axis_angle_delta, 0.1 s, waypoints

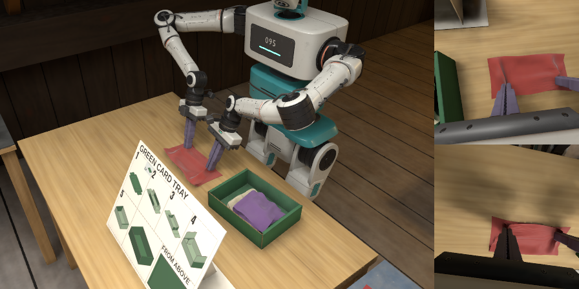R 393 -160 23, 28 10 -95, 6 99 12, 2. L 404 0 24, 34 -13 -93, -7 -99 12, 3. Base. Camera 1053 871 920, -50 -64 -59, -79 62 0

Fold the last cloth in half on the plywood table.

right position: -0.3 0.0 0.0; rotation: -0.77 0.61 -0.17 0.5; gripper: 3.6
left position: -0.1 0.0 0.0; rotation: 0.68 -0.71 -0.20 0.2; gripper: 3.6
